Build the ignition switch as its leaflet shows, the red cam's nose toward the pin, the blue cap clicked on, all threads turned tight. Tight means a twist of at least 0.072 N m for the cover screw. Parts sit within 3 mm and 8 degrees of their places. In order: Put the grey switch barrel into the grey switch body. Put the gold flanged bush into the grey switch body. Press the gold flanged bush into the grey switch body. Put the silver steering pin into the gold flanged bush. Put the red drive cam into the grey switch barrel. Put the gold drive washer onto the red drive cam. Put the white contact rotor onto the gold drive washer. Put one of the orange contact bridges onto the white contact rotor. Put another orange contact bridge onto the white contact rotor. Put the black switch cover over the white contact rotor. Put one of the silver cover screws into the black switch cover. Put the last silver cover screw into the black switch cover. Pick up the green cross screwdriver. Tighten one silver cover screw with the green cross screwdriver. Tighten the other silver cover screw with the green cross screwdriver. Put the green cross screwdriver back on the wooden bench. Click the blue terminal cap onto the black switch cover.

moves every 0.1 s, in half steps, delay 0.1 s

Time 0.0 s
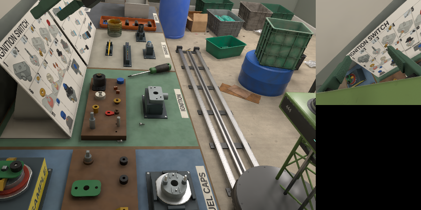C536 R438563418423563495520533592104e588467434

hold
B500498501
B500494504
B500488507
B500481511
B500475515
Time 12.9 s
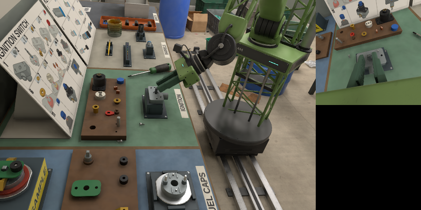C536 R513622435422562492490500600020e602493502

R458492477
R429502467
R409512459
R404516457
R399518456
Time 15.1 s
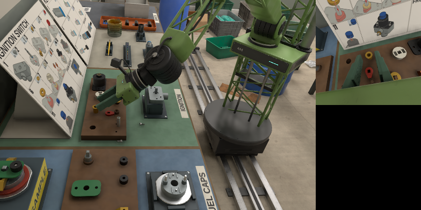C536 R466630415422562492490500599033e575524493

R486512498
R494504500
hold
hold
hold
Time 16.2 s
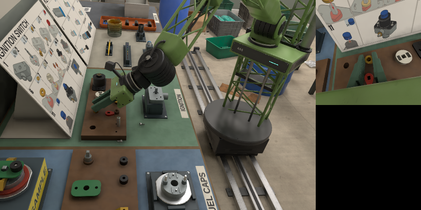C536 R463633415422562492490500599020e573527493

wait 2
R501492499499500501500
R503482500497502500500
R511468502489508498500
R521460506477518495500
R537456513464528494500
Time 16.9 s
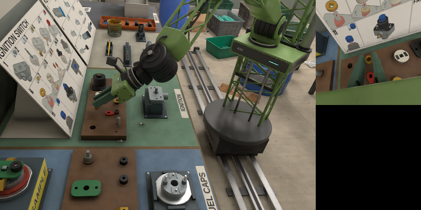C536 R464628415422562491494507600020e574524494

R549458515453536492500
R556464516447542489500
R559470516443546488500
R560476518443548488500
R562478519443548488500
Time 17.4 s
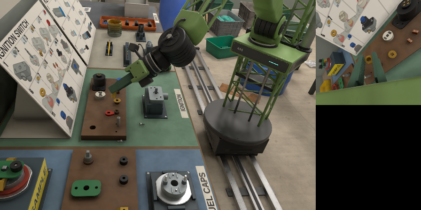C536 R478618419424564490531550581020e583510498

R559484519444548486500
R559488519444548486500
R560494518447548486500
R560498518447548486500
R559504519447550486500
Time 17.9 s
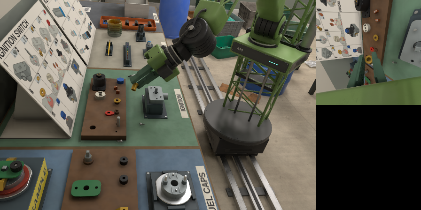C536 R493614424426567489561573531020e592498503

R559506519447550486500
R560510518450550486500
R560516518451552485500
R559520519451552485500
R560522520451552485500
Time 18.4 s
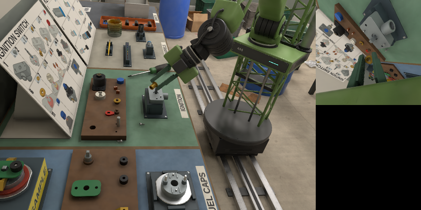C536 R511617429430571490568560458020e600492505

R562530519453554486500
R560534518456554486500
R559538519457554485500
R557540521457554485500
R547542517463550487500
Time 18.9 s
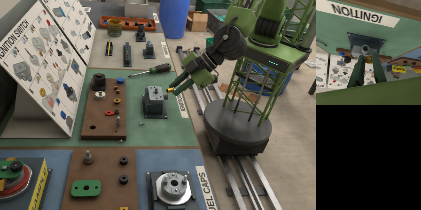C536 R527626435435576492539523411020e606489504

R533538514468544490500
R509528508477530492500
R490518505487518496500
R480510501494510497500
R482504499
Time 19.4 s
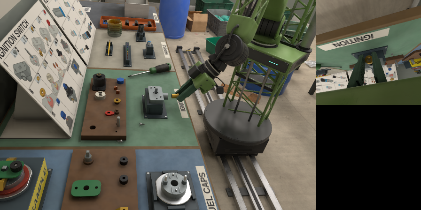C536 R531634437439579494511500401020e606491501

R487500499
R496498499
hold
hold
hold
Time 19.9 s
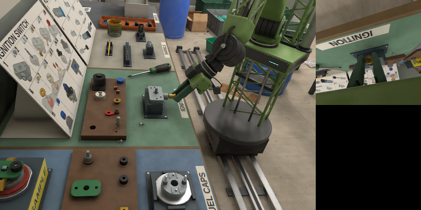C536 R529634437439579494510500401020e605492501

hold
R499500499501498499500
R496500499500498497500
R491500497
R486498498
R484500499501500499500
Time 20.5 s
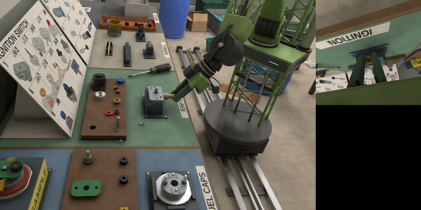C536 R528634437440580493511500401020e604492502

R487500499
R493500499
hold
hold
hold
R500500500500500500510
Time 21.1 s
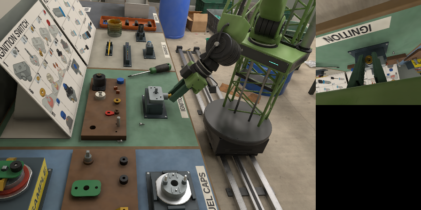C536 R526634437440580494511500401020e602493502

R500500500500500500507
hold
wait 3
R503500500
R506500500
R510500501
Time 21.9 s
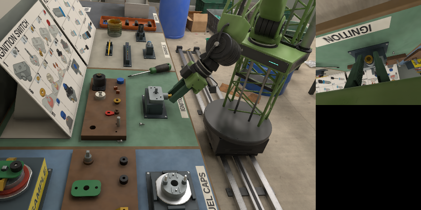C536 R526634437440580494511500401027e602493502

R513502501
R513502501
R508502500
hold
hold
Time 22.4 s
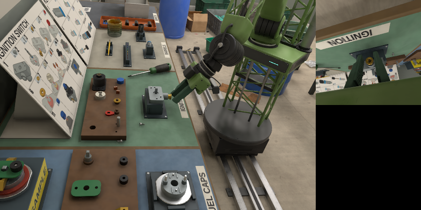C536 R528634437440580494511500401027e604492501

R501500501500500500485
hold
R500500500
hold
R497500500
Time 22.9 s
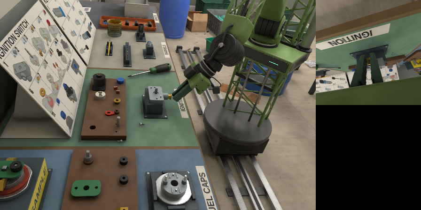C536 R529634437440580494511500401012e604492501

R494500500
R490500499
R487500499
R487500499
R490500499
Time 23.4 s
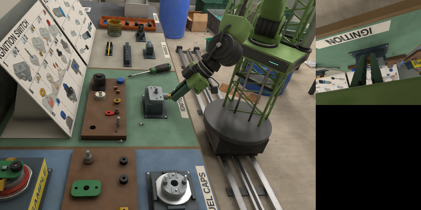C536 R527634437440580494511500401012e603493502

hold
R497500500
hold
hold
R503494500500498500500
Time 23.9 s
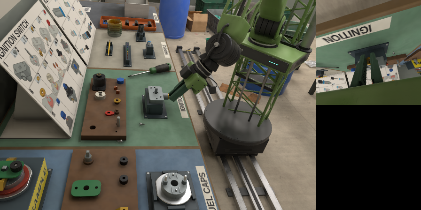C536 R525634437440580494511500401012e602493502

R506486497503496500500
R504476493510486504500
R498472487519472506500
R488470481530458509500
R476472473540448513510
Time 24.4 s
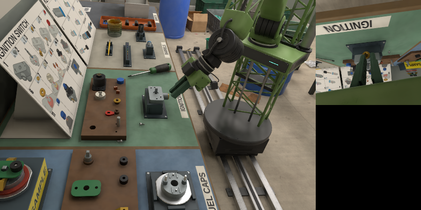C536 R525629435439579492526511404012e604491503

R471478470546444512500
R469478469546442512500
R469478469546442512500
R469482471547444514500
R468484470549444515500
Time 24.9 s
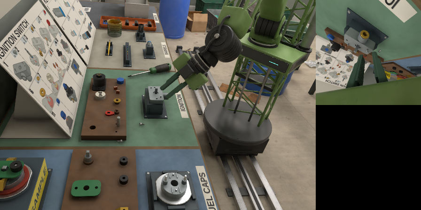C536 R518622426434575491565550443022e603493501

R468486470550444514500
R469488469550446514500
R469490469550448514500
R469492471553448514500
R469494471553448514500
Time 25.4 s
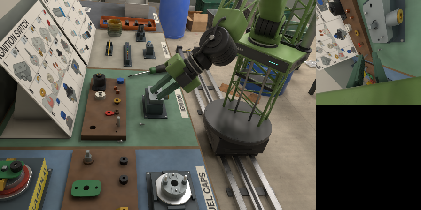C536 R509619418430570491570571509022e600498498

R469498469553448514500
R466500469556446514500
R468502470559446513500
R468506470559448513500
R468506467559450513500
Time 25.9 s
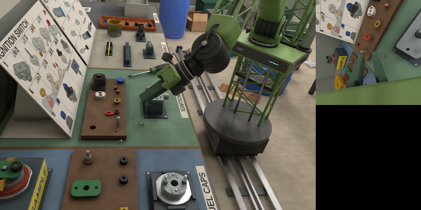C536 R500619410426567491540555573022e597505493

R466508469559450513500
R468514470557452512500
R469516474551456512500
R472518480541466508500
R477516487527478506500
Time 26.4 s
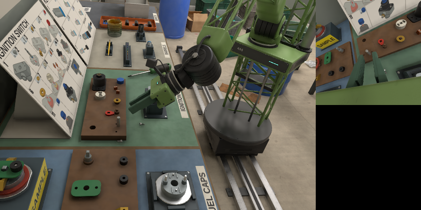C536 R492622402422563492497510599022e592515487

R483516492514488505500
R488510495
R494504497
R497502500500500500500
hold
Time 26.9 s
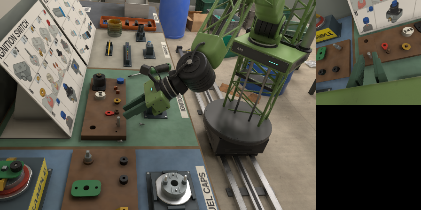C536 R488625400421561492490500599022e590520485

hold
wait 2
R494506500
R487512499
R477520498
R473522497
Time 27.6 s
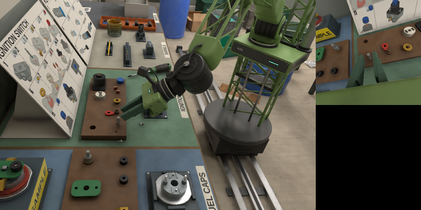C536 R487627401421561492490500599022e589522485

R479516497499500499500
R489510498
R494504500500500500500
hold
hold
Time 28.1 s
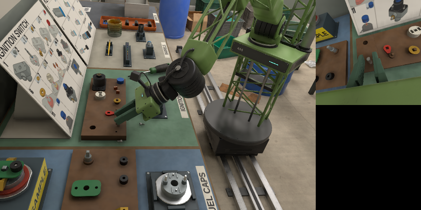C536 R482631400422562492490500599022e586526484

R500498500500500500478
hold
hold
hold
hold
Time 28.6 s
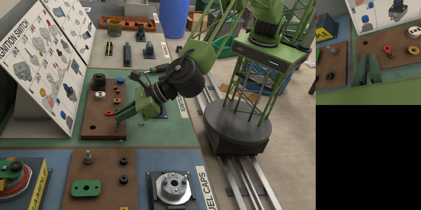C536 R482630400422562492490500599009e585526484

hold
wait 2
R500492500
R501482501497502500500
R509472505489510498500
R517466511477518495500
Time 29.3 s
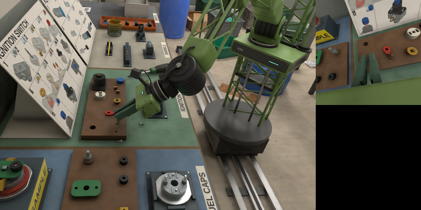C536 R482628400422562492491502600008e586525485

R529464519464528494500
R536468526453536492500
R542476528447542489500
R544480530446546488500
R545486528444546489500
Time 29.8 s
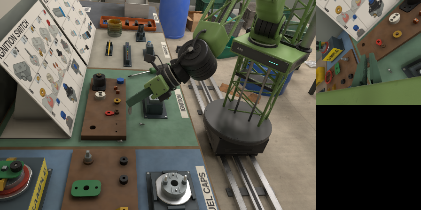C536 R491620406424564491523540588008e591513490

R545490531444548489500
R545492531446548488500
R545494531446548488500
R544500530447548486500
R544502530447550486500
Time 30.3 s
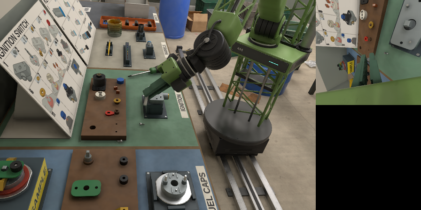C536 R504617414426567490559571539008e598502495

R544506530447550486500
R545510531447550486500
R545512531450552486500
R545514531450552486500
R545518531451552488500
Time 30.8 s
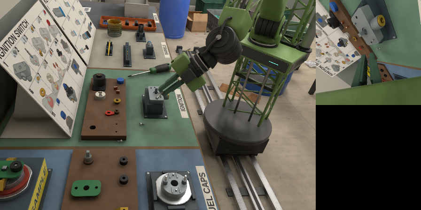C536 R516619423430571490570565472008e603495499

R544522532453552486500
R545524531453554486500
R545526531453554486500
R545532531456554486500
R544534532458554486500
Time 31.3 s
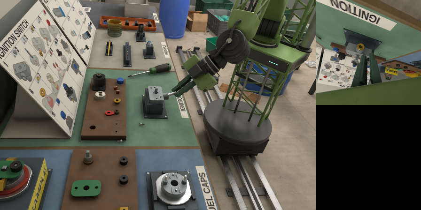C536 R528626431434575491547532418008e607491501

R538534527461552489500
R528530523467544488500
R508524515477532492500
R493514510486520495500
R487508502
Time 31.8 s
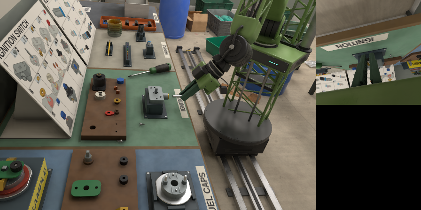C536 R534634437438578494512502401008e608491501

R487502499
R493500499500500500500
hold
hold
hold
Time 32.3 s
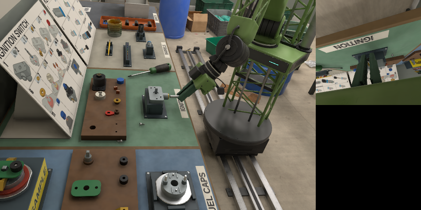C536 R533634437439579494510500401008e607491501

hold
R499500501
R497500500
R487500499
R480500498
R473500497
R473498497
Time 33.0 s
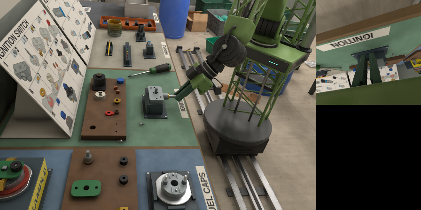C536 R530634437439579494510500401008e605492501

R480500498
R490500499
R496500499
hold
hold
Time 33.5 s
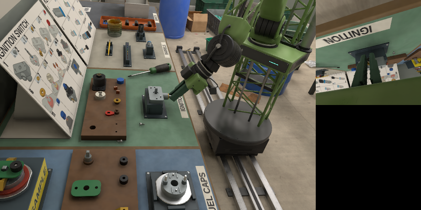C536 R526634437439579494510500401008e603493501

hold
R500500500500500500510
hold
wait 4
R506494500
R508486500501498501500
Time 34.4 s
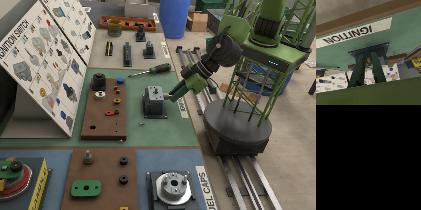C536 R526634437439579494510500401018e603493501

R507472498509488503500
R500464494517476505500
R487456488527462509500
R474456484536448511500
R463458482542442514500
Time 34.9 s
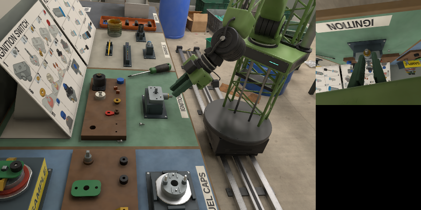C536 R526626435437577492527513405018e605489504

R458462480546440515515
R457470479549438518500
R455474480552438518500
R455478480552440518500
R458482480552440518500
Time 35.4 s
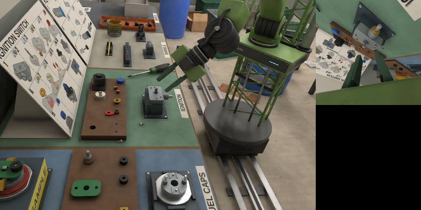C536 R515617430432572488566554448033e603489506

R458488480554442518500
R458494480556442519500
R457502479557442518500
R457502482557444518500
R458508480559444519500
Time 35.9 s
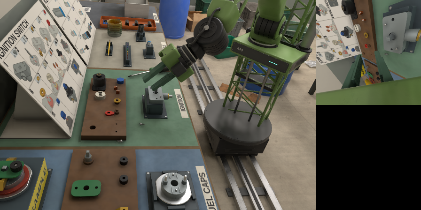C536 R504614425428568485567573514033e598494504

R458514480559444519500
R458518480560446518500
R460522482560446518500
R458530480563446518500
R457534482562448519500
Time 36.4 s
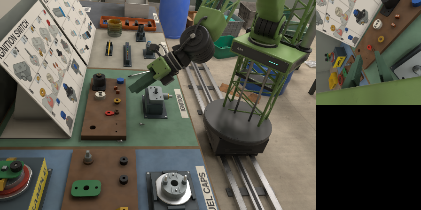C536 R492618419425564484525550583033e591502500

R460540482556452516500
R464538483549460512500
R470532488536472509500
R477526492521482506500
R486516495510490504500
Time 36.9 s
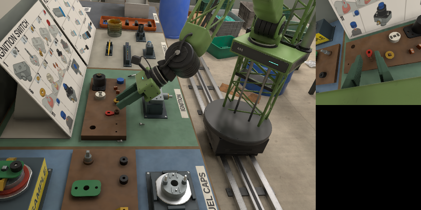C536 R481628415423562485484505599033e584514495

R491510497
hold
hold
hold
hold
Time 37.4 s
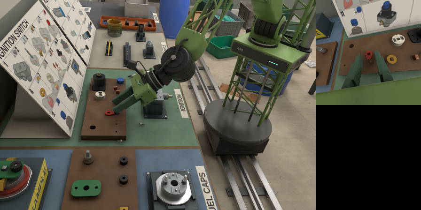C536 R479631414423562484480500598033e582516494

hold
R493506499
R487512496500502500500
R479520497
R474520495
R477516495
R487512496
